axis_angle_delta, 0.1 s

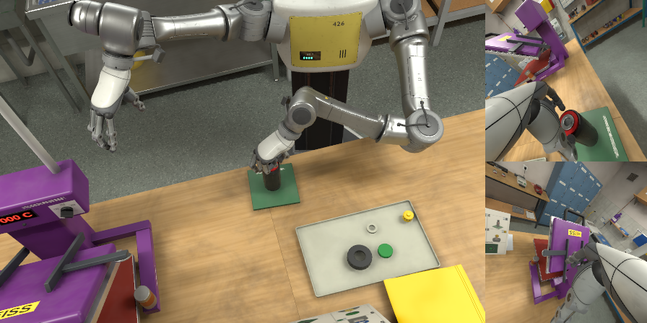R 629 -480 504, 0 0 -100, 87 -50 0, 104, tips 9 -10 133, 25 112 135, 7 113 135, -11 113 131. L 510 -180 137, 0 0 -100, -50 87 0, 34, tips 14 -16 125, 16 -85 126, 7 -47 80, -11 -43 71. Camera 1267 -87 1321, -54 -12 -83, -4 99 -12

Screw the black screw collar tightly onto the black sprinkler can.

right position: 0.0 0.0 0.0
left position: 0.0 -0.1 0.5; gripper: 3.4; thumb: 0.0 0.1 0.0; index: 0.0 0.0 0.0; middle: 0.0 0.0 0.0; ring: 0.0 0.0 0.0
